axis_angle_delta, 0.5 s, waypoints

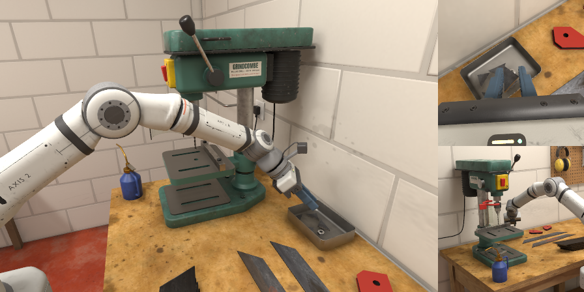R 64 -810 108, -38 -59 -71, -86 51 3, 24. Camera -436 -381 533, 88 -29 -38, -32 -95 -3

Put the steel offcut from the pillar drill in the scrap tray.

position: -2.4 -4.7 -6.5; rotation: 0.54 -0.82 0.19 4.8; gripper: 0.0
